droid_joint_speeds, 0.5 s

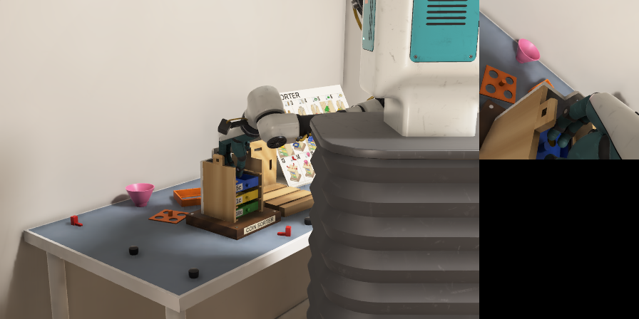R joints -28 37 121 -14 -81 71, 290 -458 140, -3 -22 -97, 63 -76 15, 15, tips 15 32 125, 24 62 126, 6 62 126, -10 41 63, -22 39 57. Torso joints 444. Base. Camera 256 935 516, 2 -97 -24, -100 -1 -1

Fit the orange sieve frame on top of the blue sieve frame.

[-0.33, -0.42, 0.35, -0.42, -0.01, -0.13, 0.82, 0.000, -0.004, 0.000, -0.001, 0.003, 0.000, 0.000, 0.000, 0.000, 0.000, 0.000, 0.002, 0.002, -0.001, 0.002, 0.000, 0.000, 0.000, 0.000]
